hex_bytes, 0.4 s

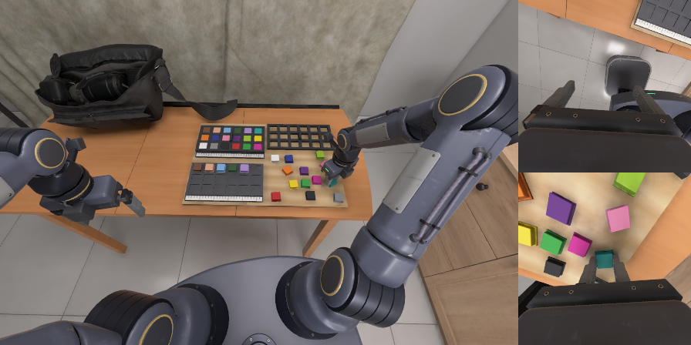R 265 686 423, 0 100 0, 86 0 50, 29. L -327 464 193, 0 100 0, 99 0 17, 110. Base. Camera 717, 0 83 55, 100 0 0

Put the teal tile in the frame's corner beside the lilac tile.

8187E4732800800800FFF800800800800800800000800800800
